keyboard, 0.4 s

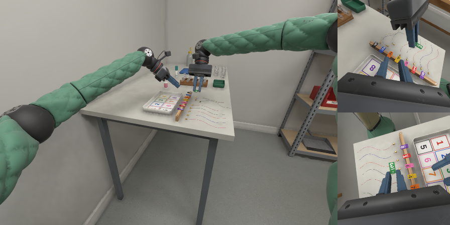R 141 245 710, -17 85 -50, -95 0 32, 15. L 42 235 759, 75 66 6, 8 0 -100, 28. Camera 344, 0 47 88, 100 0 0

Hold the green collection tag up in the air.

R> d20 r6 w23 e17 x4 L> d31 r4 s3 q5 l4
